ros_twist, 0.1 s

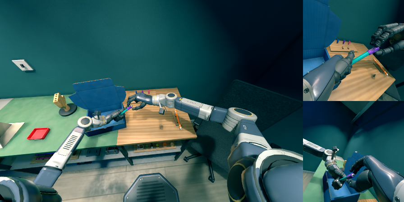R 502 80 1011, -2 75 -67, 34 63 70, 22, tips 15 28 124, 24 65 126, 7 65 125, -10 41 66, -21 39 60. L 482 121 904, -19 -85 -49, -98 18 7, 0, tips 54 -100 78, 23 -46 56, 6 -43 52, -12 -41 46, -28 -38 49. Base. Head -5 48. Camera 113 -6 1484, 67 -6 -74, -9 -100 0

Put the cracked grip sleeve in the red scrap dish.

right_twist: {linear: {x: 0.000, y: 0.000, z: 0.000}, angular: {x: 0.00, y: 0.00, z: 0.00}}
right_gripper: {position: 0.022}
right_thumb: {thumb_x: 0.000, thumb_y: 0.000, thumb_z: 0.000}
right_index: {index_x: 0.000, index_y: 0.000, index_z: 0.000}
right_middle: {middle_x: 0.000, middle_y: 0.000, middle_z: 0.000}
right_ring: {ring_x: 0.000, ring_y: 0.000, ring_z: 0.000}
right_little: {little_x: 0.000, little_y: 0.000, little_z: 0.000}
left_twist: {linear: {x: 0.000, y: 0.000, z: 0.000}, angular: {x: 0.00, y: 0.00, z: 0.00}}
left_gripper: {position: 0.000}
left_thumb: {thumb_x: 0.000, thumb_y: 0.000, thumb_z: 0.000}
left_index: {index_x: 0.000, index_y: 0.000, index_z: 0.000}
left_middle: {middle_x: 0.000, middle_y: 0.000, middle_z: 0.000}
left_ring: {ring_x: 0.000, ring_y: 0.000, ring_z: 0.000}
left_little: {little_x: 0.000, little_y: 0.000, little_z: 0.000}
cmd_vel: {linear: {x: 0.000, y: 0.000}, angular: {z: 0.00}}
head: {pan: 0.00, tilt: 0.00}
